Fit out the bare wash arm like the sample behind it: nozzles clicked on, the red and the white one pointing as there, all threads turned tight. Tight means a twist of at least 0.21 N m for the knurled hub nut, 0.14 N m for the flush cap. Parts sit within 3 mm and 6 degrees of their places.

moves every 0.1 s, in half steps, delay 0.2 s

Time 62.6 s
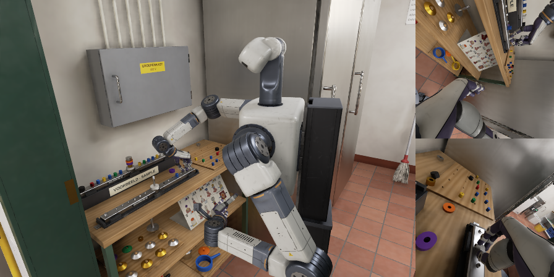C520 R461653554510599507582488556006t515533624i523556626m505554625r490543556l478542551e502570561 L514652477563474573544434439096t515512623i521394624m504394625r487393622l472396602e558639374

R504518500
R505522502i497485493
hold
Ri497487495m500490495
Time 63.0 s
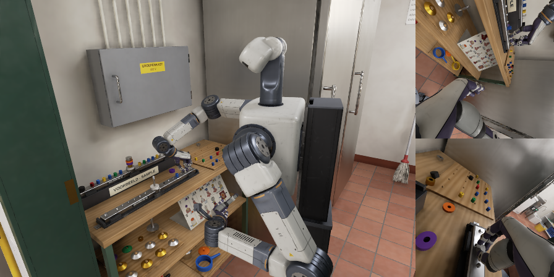C520 R461653554510599507582488556005t515534623i524555625m506553625r490543556l478542551e502571561 L514652477563474573544434439096t515512623i521394624m504394625r487393622l472396602e558639374

R501514502
R501510502
R499506503
R499502503
R499502503
hold
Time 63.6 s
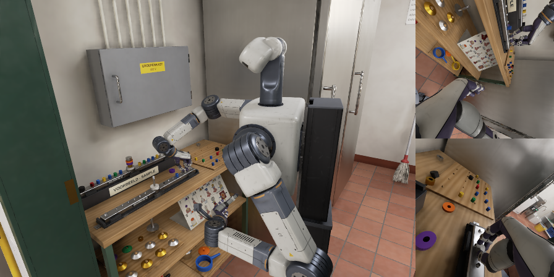C520 R461653554510599507582488556006t516534623i525555626m507553625r490543556l478542551e502571561 L514652477563474573544434439096t515512623i521394624m504394625r487393622l472396602e558639374

hold
R503508501
R504512500
R505516502
R505520502
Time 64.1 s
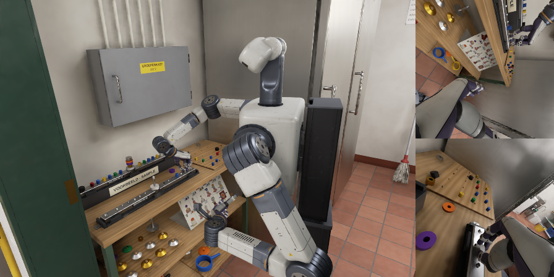C520 R461653554510599507582488556006t516533623i525555626m507553625r490543556l478542551e502571561 L514652477563474573544434439096t515512623i521394624m504394625r487393622l472396602e558639374

R505520502
hold
R504516503
R503510501
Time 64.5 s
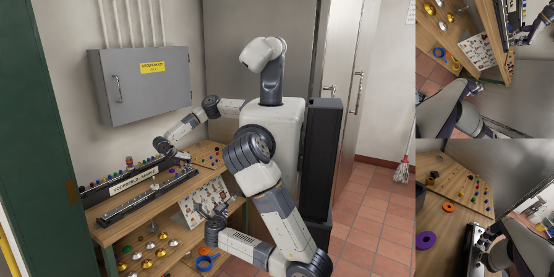C520 R461653554510599507582488556006t516533623i525555626m507553625r490543556l478542551e502571561 L514652477563474573544434439096t515512623i521394624m504394625r487393622l472396602e558639374

R503504501
R503502501
R503502501
hold
hold
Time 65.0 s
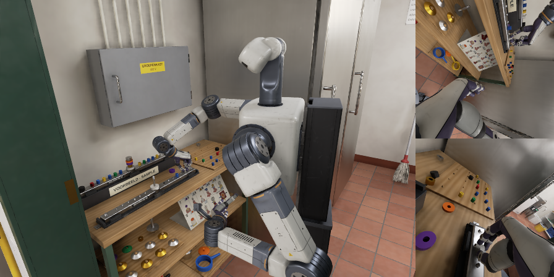C520 R461653554510599507582488556006t516533623i525555626m507553625r490543556l478542551e502571561 L514652477563474573544434439096t515512623i521394624m504394625r487393622l472396602e558639374

R500502500t501511497i498493498m499495498
R498500501t500501500i500499500m500499500
R498498501t500498500i500502500m500502500
R500496500499500503500t500496500i500504500m500504500
R500492500495500507500t500494500i500509499m500511499r500499502l500499501
R500486500491500514500t499495500i500509499m500511499r500497503l500500503
R500482500492500511500t499500500i499505499m500507500r500499505l500499504
